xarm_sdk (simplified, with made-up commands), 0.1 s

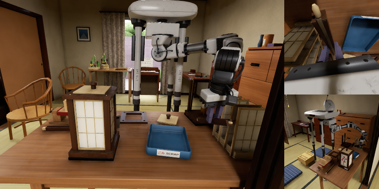R 706 147 151, -24 7 -97, 13 -99 -10, 19. Base. Camera 1226 -128 386, -96 1 -27, 1 100 3
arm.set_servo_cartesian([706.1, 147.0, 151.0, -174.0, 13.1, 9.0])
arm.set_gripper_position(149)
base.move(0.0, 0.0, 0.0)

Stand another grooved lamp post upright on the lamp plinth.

arm.set_servo_cartesian([698.6, 128.4, 193.3, -175.3, 1.2, 18.9])
arm.set_gripper_position(11)
